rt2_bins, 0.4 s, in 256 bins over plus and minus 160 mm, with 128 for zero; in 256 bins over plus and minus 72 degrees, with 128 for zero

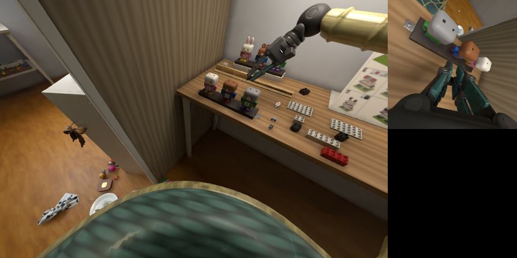R 709 -86 880, -24 58 -78, 24 81 53, 11. Base. Head 15 50. Camera 125 19 1158, 62 17 -77, 26 -97 0

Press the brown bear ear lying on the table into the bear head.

0 112 144 143 104 98 182 255 128 128 128 128 128
